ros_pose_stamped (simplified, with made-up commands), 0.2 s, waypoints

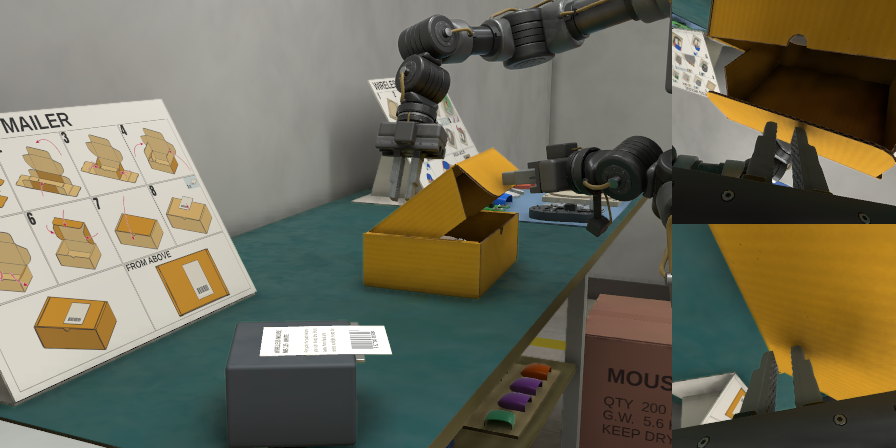R 544 -53 136, 1 47 -88, -100 2 0, 16. L 354 -51 174, 86 -48 -18, 49 87 0, 16. Base. Camera 87 1289 379, 39 -90 -20, -92 -39 -1
right_pose: {position: {x: 0.5436, y: -0.0534, z: 0.1358}, orientation: {x: -0.680, y: 0.692, z: 0.169, w: 0.175}}
right_gripper: {position: 0.0159}
left_pose: {position: {x: 0.3540, y: -0.0513, z: 0.1736}, orientation: {x: 0.193, y: 0.742, z: -0.161, w: 0.622}}
left_gripper: {position: 0.0161}
base: {forward: 0.0000, left: 0.0000, turn_left: 0.000}

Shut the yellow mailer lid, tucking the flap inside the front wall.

right_pose: {position: {x: 0.5414, y: -0.0555, z: 0.1317}, orientation: {x: -0.680, y: 0.692, z: 0.168, w: 0.172}}
right_gripper: {position: 0.0161}
left_pose: {position: {x: 0.3666, y: -0.0525, z: 0.1556}, orientation: {x: 0.194, y: 0.746, z: -0.160, w: 0.617}}
left_gripper: {position: 0.0162}
